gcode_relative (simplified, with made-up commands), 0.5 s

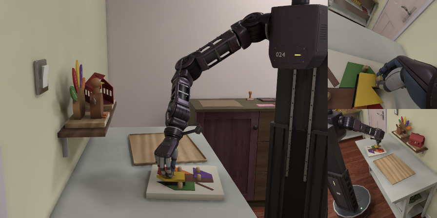R 543 -199 59, -2 5 -100, 99 16 -1, 9, tips 12 29 105, 21 50 106, 5 50 105, -8 34 53, -18 33 49. Base. Camera 1326 472 489, -73 -65 -21, -67 75 0

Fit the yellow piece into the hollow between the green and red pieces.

G91 G1 X0.3 Y-0.5 Z-5.3 A0.7 B-0.2 C0.0 S0.0
